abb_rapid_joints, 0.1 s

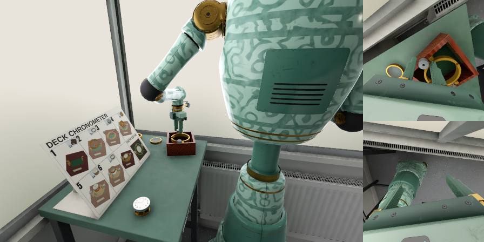R joints -10 2 -16 121 54 -142 54, 263 -171 159, 1 0 -100, 28 -96 0, 110. L joints -15 43 -6 100 67 -93 -5, 265 415 87, 1 0 -100, -70 -71 0, 36. Torso joints 586. Base. Camera -682 196 517, 91 19 -36, 20 -98 -2
T_ROB_R: MoveAbsJ [-10.5,2.2,-15.6,121.4,54.4,-141.9,54.5], vmax, fine, tool0;
T_ROB_R: g_MoveTo 110.0;
T_ROB_L: MoveAbsJ [-15.1,42.9,-6.2,100.1,67.1,-92.6,-5.0], vmax, fine, tool0;
T_ROB_L: g_MoveTo 35.8;
Set_torso [585.6];
Set_base [0.0,0.0,0.0];

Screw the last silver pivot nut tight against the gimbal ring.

T_ROB_R: MoveAbsJ [-10.5,2.2,-15.6,121.5,54.5,-142.1,54.5], vmax, fine, tool0;
T_ROB_L: MoveAbsJ [-15.4,37.5,-1.0,100.1,65.4,-97.6,22.4], vmax, fine, tool0;
Set_base [0.2,0.1,0.0];
